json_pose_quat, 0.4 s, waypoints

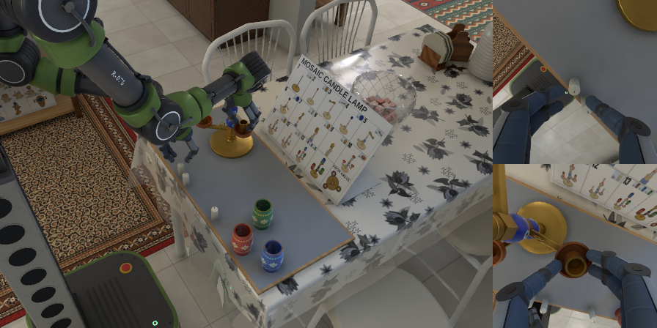R 576 -22 948, 19 -5 -98, 45 -89 13, 34, tips 0 -26 145, 12 24 146, -12 25 147. L 379 27 857, 1 0 -100, 70 -71 0, 29, tips 0 23 146, 12 -23 147, -12 -23 147. Base. Camera -29 -922 1892, 40 57 -72, 84 -54 3
{"right": {"position": [0.576, -0.022, 0.948], "rotation": [0.046, 0.967, 0.235, 0.086], "gripper": 0.034, "thumb": [0.000, -0.026, 0.145], "index": [0.012, 0.024, 0.146], "middle": [-0.012, 0.025, 0.147]}, "left": {"position": [0.379, 0.027, 0.857], "rotation": [0.001, 0.925, 0.379, 0.003], "gripper": 0.029, "thumb": [0.000, 0.023, 0.146], "index": [0.012, -0.023, 0.147], "middle": [-0.012, -0.023, 0.147]}, "base": [0.000, 0.000, 0.000]}

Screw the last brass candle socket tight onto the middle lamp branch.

{"right": {"position": [0.577, -0.024, 0.949], "rotation": [-0.004, 0.726, 0.681, 0.092]}, "left": {"position": [0.380, 0.027, 0.857], "middle": [-0.012, -0.022, 0.147]}}
